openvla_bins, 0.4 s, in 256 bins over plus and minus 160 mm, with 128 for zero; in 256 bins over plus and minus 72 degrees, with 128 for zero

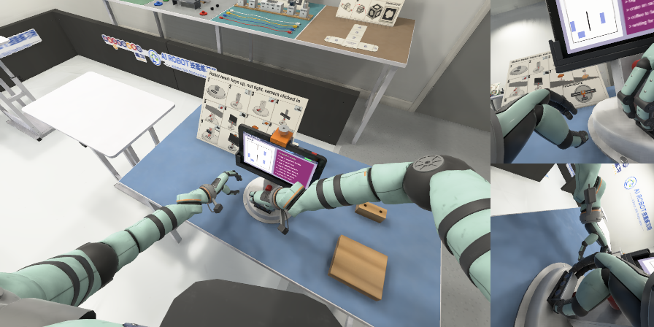R 61 142 755, 12 43 89, -87 -38 30, 50, tips 11 8 104, 17 70 105, 3 71 105. L -27 79 813, 68 27 68, -15 96 -23, 32, tips 13 -17 104, 17 -62 105, 3 -61 105. Base. Camera 732, -1 -62 -79

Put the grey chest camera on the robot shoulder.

128 122 121 128 128 128 111 129 135 125 128 123 126 128 125 127 128 128 129 128 128 128 103 128 128 128 128 128 128 128 128 128 128 128 128
